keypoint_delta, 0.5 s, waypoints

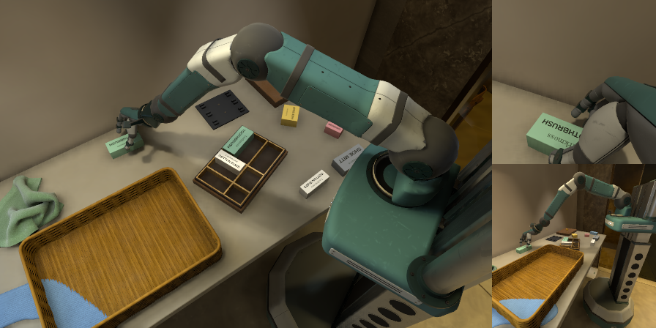R -367 835 640, -46 85 -27, -52 0 86, 36, tips 15 11 125, 15 82 126, 6 43 74. Base. Camera 1704, 0 84 55, 100 0 0

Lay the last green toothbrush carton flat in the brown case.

R500514500502500495497500503t500500500i500500500m500500500 B500500500
